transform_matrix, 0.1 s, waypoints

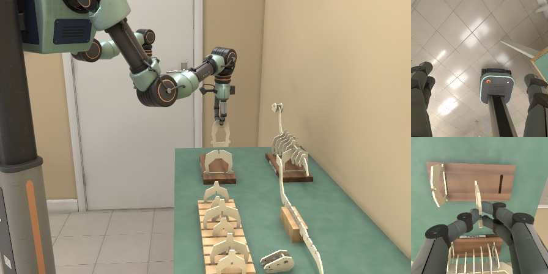R 540 -282 196, 5 6 -100, 64 76 8, 0, tips 0 -7 145, 12 8 146, -12 8 146. L 643 253 241, 0 0 -100, 0 -100 0, 126, tips 0 75 145, 12 -74 147, -12 -74 147. Base. Camera -532 -1129 568, 72 62 -30, 65 -76 1
right matrix: -0.764 0.643 0.047 0.540 0.645 0.761 0.064 -0.282 0.005 0.079 -0.997 0.196; gripper: 0.000; thumb: 0.000 -0.007 0.145; index: 0.012 0.008 0.146; middle: -0.012 0.008 0.146
left matrix: 1.000 0.001 -0.002 0.643 0.001 -1.000 0.001 0.253 -0.002 -0.001 -1.000 0.241; gripper: 0.126; thumb: 0.000 0.075 0.145; index: 0.012 -0.074 0.147; middle: -0.012 -0.074 0.147
base: 0.000 0.000 0.000

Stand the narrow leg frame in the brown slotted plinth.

right matrix: -0.729 0.682 0.058 0.583 0.684 0.727 0.056 -0.218 -0.004 0.080 -0.997 0.147; gripper: 0.001; thumb: 0.000 0.013 0.133; index: 0.012 -0.008 0.138; middle: -0.012 -0.007 0.139
left matrix: 1.000 0.001 -0.001 0.642 0.001 -1.000 0.000 0.253 -0.001 0.000 -1.000 0.242
base: 0.000 0.000 0.001
